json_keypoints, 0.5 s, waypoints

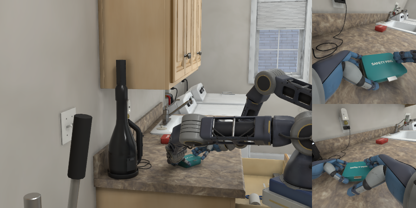R 858 11 265, 24 79 -57, 96 -26 3, 81, tips 13 -10 103, 18 89 104, 3 90 105, -11 89 102. L 899 78 225, 11 -78 -62, -96 -24 12, 54, tips 11 5 103, 17 -86 105, 5 -37 53, -9 -36 47. Camera -393 1073 776, 83 -54 -16, -55 -84 0
{"right": {"points": [829.5, -83.3, 333.7, 809.3, 24.4, 263.4, 906.3, -2.2, 266.9], "thumb": [12.6, -10.2, 103.0], "index": [17.7, 89.3, 104.1], "middle": [3.5, 89.6, 105.5], "ring": [-10.7, 88.7, 102.4]}, "left": {"points": [885.2, 170.9, 299.3, 863.1, 69.1, 229.2, 934.4, 86.7, 220.1], "thumb": [10.7, 4.9, 103.5], "index": [16.7, -86.0, 105.3], "middle": [5.0, -37.5, 52.8], "ring": [-8.7, -35.8, 46.8]}}

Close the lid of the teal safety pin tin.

{"right": {"points": [828.6, -82.2, 326.7, 805.9, 25.9, 258.0, 902.9, -0.5, 257.9], "thumb": [12.8, -10.1, 103.3], "index": [17.6, 89.3, 104.2], "middle": [3.6, 89.8, 105.4], "ring": [-17.4, 76.9, 104.5]}, "left": {"points": [885.4, 170.4, 299.2, 863.9, 68.8, 229.0, 933.8, 86.0, 220.2], "thumb": [9.8, 4.4, 103.0], "index": [16.4, -83.1, 106.2]}}
